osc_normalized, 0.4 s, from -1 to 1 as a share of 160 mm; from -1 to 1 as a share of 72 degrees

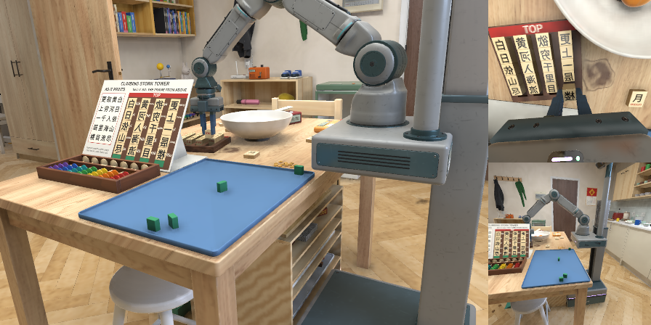R 642 6 73, 1 0 -100, -98 -22 -1, 23. Base. Camera -159 1058 334, 51 -81 -28, -85 -52 -5

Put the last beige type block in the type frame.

[-0.005, 0.005, -0.079, 0.000, 0.000, 0.000, 0.76, 0.000, 0.000, 0.000]
